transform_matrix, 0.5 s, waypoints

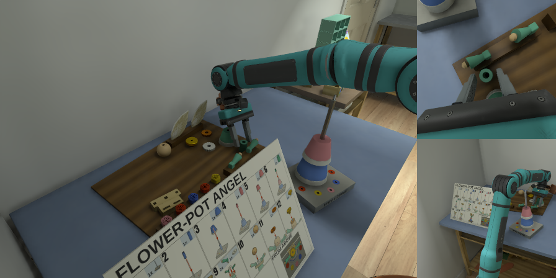R 769 8 45, -48 8 -87, 17 99 0, 43. Base. Camera 309 607 586, 59 -56 -58, -68 -73 1
matrix: -0.862 0.172 -0.477 0.769 0.151 0.985 0.084 0.008 0.484 0.001 -0.875 0.045; gripper: 0.043
base: 0.000 0.000 0.000

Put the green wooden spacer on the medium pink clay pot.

matrix: -0.861 0.173 -0.478 0.769 0.150 0.985 0.085 0.009 0.485 0.002 -0.874 0.036
